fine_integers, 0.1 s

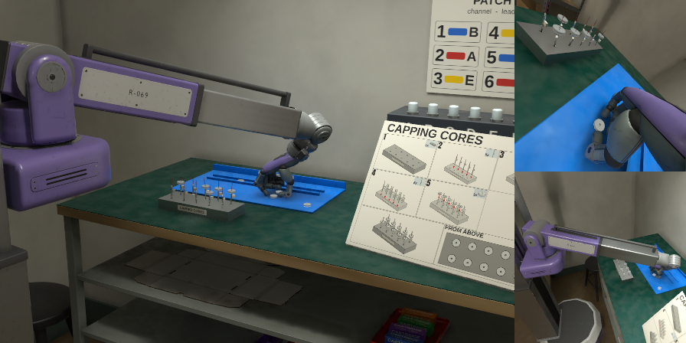R 724 -90 804, 0 0 -100, -30 95 0, 11, tips 17 27 104, 17 69 106, 7 36 87, -8 31 78, -18 32 70. Base. Camera -695 -1067 1341, 78 57 -26, 59 -81 0
72430,-9036,80374,4825,-31022,-53,1085,1716,2660,10433,1735,6866,10551,672,3623,8689,-834,3112,7846,-1812,3219,7012,0,0,0

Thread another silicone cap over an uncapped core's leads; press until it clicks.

72415,-9062,80091,4828,-31027,-54,1049,1713,2669,10431,1740,6839,10537,668,3594,8632,-834,3120,7777,-1798,3221,7077,-3,8,1
